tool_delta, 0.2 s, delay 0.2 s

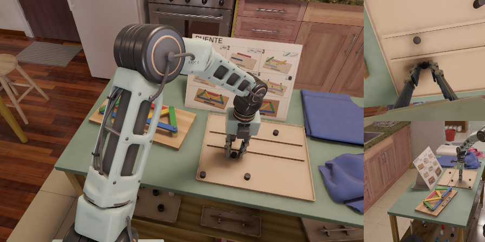R 180 719 540, 0 100 0, 100 0 -9, 31. Base. Camera 748, 0 72 69, 100 0 0

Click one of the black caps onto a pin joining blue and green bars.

R500500499500500500470 B500500500
